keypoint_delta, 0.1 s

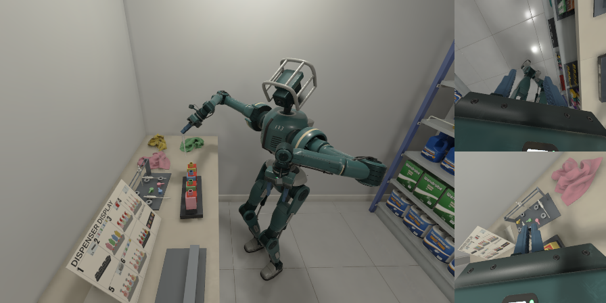R -242 546 1169, -71 67 -21, 17 45 87, 6. L 228 601 686, 1 100 0, -87 1 50, 56. Base. Camera 883, 2 50 87, 100 -4 0

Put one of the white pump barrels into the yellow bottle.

R542504456493498515485485508 L500500500 B500500500
